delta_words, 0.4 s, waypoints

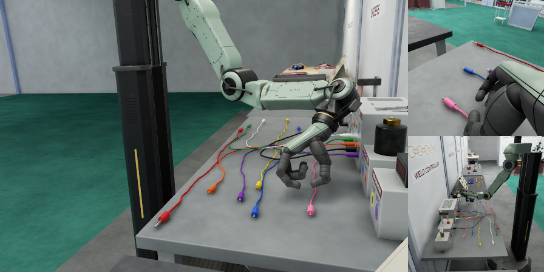R 223 333 731, 1 89 -46, -100 4 4, 10, tips 23 35 129, 23 76 130, 8 52 90, -14 49 80. Base. Camera 364, -1 25 97, 100 5 0

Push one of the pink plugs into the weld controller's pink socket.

R down 5 near 21 cw 2 tipright 2t500500500i500500500m500500500r500500500 B500500500
